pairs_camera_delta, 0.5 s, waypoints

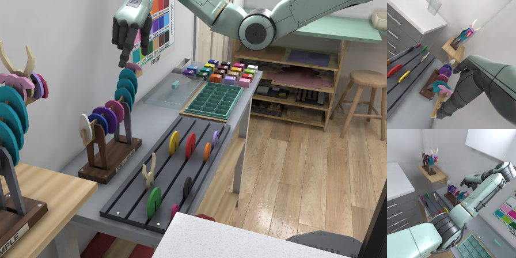R -166 -204 1003, -15 87 48, -33 41 -85, 80, tips 20 -12 148, 21 124 149, 8 52 94, -13 49 80. Base. Camera 580, 3 -87 -50

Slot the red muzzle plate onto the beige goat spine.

position x=+5 y=-5 z=-15 grip=-13 thumb thumb_x=+0 thumb_y=+10 thumb_z=+1 index index_x=-1 index_y=-12 index_z=+1 middle middle_x=+0 middle_y=+1 middle_z=-4 ring ring_x=+0 ring_y=+0 ring_z=-1 | base forward=+0 left=+0 turn_left=+0.0
